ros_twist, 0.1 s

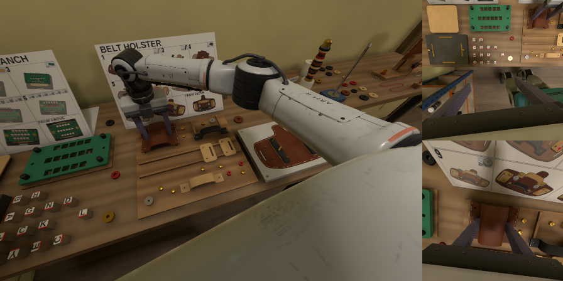R 565 -17 26, 0 0 -100, -14 -99 0, 73. L 300 309 314, 0 0 -100, 0 -100 0, 128. Base. Head -25 52. Camera 138 -32 471, 56 -26 -79, -43 -90 0

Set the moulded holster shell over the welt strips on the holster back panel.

right_twist: {linear: {x: 0.000, y: 0.002, z: 0.012}, angular: {x: 0.00, y: 0.00, z: 0.00}}
right_gripper: {position: 0.063}
left_twist: {linear: {x: 0.000, y: 0.000, z: 0.000}, angular: {x: 0.00, y: 0.00, z: 0.00}}
left_gripper: {position: 0.128}
cmd_vel: {linear: {x: 0.000, y: 0.000}, angular: {z: 0.00}}
head: {pan: 0.00, tilt: 0.00}
